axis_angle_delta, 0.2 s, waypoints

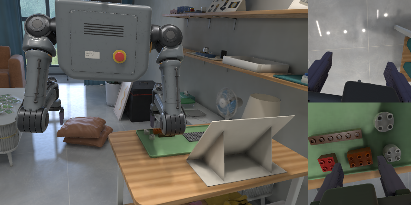R 275 -273 57, 0 0 -100, -23 97 0, 62. L 249 302 66, 0 0 -100, 0 -100 0, 94. Base. Camera -943 -84 591, 94 -12 -31, -10 -99 8

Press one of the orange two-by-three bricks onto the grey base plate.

right position: 0.0 0.0 0.0; rotation: 0.45 0.19 0.87 0.9
left position: 0.0 0.0 0.0
base: 0.0 0.0 0.0
